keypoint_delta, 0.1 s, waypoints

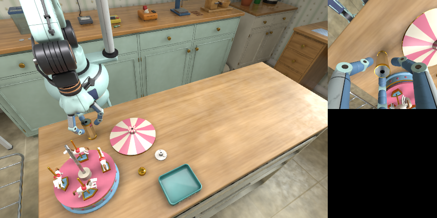R -253 471 383, 0 100 0, 72 0 -69, 46, tips 0 -31 147, 26 15 146, -27 15 146. Base. Camera 548, 2 71 70, 100 -3 0

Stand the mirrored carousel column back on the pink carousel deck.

R500499501508500492493500504t500506499i497498500m504498500 B500500500
